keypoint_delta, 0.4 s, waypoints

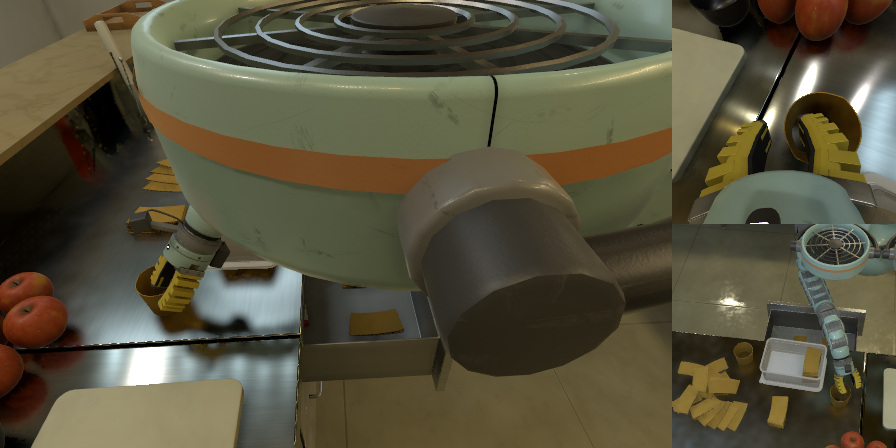R -295 456 400, -58 73 -36, -53 0 85, 33. Camera 725, -3 63 77, 100 5 0

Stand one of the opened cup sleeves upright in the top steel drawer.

R497519497499500505504501497
